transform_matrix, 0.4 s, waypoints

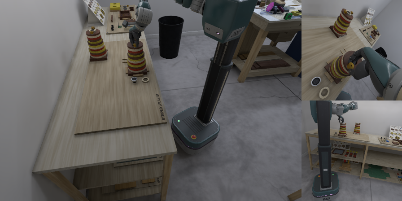R 469 -257 1096, 0 -1 -100, -1 -100 1, 15, tips 8 32 123, 24 61 125, 6 63 124, -10 41 57, -21 41 51. Base. Camera 891 630 1584, -36 -60 -71, -85 52 -1
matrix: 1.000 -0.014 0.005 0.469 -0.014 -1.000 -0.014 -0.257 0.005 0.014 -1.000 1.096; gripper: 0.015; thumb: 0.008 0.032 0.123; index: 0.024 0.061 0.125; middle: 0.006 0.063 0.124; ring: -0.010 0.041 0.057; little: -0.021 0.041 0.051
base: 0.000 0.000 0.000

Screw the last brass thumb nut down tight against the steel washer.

matrix: 0.998 -0.061 0.002 0.468 -0.061 -0.998 -0.014 -0.257 0.003 0.014 -1.000 1.097; gripper: 0.000; thumb: 0.023 0.057 0.113; index: 0.022 0.048 0.120; middle: 0.005 0.052 0.119; ring: -0.011 0.044 0.055; little: -0.021 0.042 0.051
